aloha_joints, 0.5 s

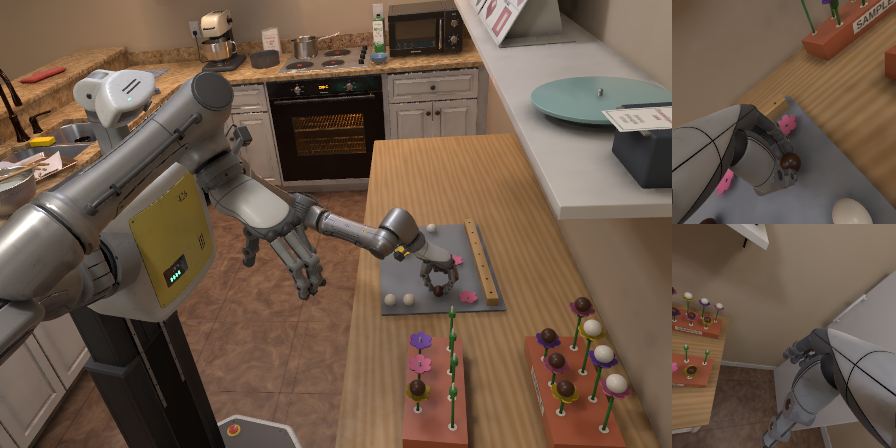R joints 111 76 -65 120 -88 103 -95, 464 -198 1348, 0 0 -100, 95 -32 0, 104, tips 9 -10 133, 25 112 135, 7 113 135, -11 113 131. L joints 10 43 -21 104 20 -66 41, 607 408 836, 0 0 -100, -99 -16 0, 22, tips 15 -31 134, 26 -69 135, 7 -68 135, -11 -44 65. Torso joints 800. Base. Camera 754 -713 1776, -31 79 -53, 95 30 -11
[0.180, 0.745, -0.370, 1.809, 0.348, -1.152, 0.721, 0.21, 0.015, -0.031, 0.134, 0.026, -0.069, 0.135, 0.007, -0.068, 0.135, -0.011, -0.044, 0.065, 1.939, 1.323, -1.126, 2.090, -1.540, 1.795, -1.657, 1.00, 0.009, -0.010, 0.133, 0.025, 0.112, 0.135, 0.007, 0.113, 0.135, -0.011, 0.113, 0.131, 0.800, 0.000, 0.000, 0.000]

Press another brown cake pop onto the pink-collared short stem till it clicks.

[0.204, 0.791, -0.370, 1.890, 0.430, -1.196, 0.671, 0.06, 0.015, -0.041, 0.132, 0.024, -0.065, 0.133, 0.007, -0.062, 0.133, -0.011, -0.045, 0.061, 1.939, 1.324, -1.126, 2.090, -1.539, 1.795, -1.657, 1.00, 0.009, -0.010, 0.133, 0.025, 0.112, 0.135, 0.007, 0.113, 0.135, -0.011, 0.113, 0.131, 0.800, 0.000, 0.000, 0.000]
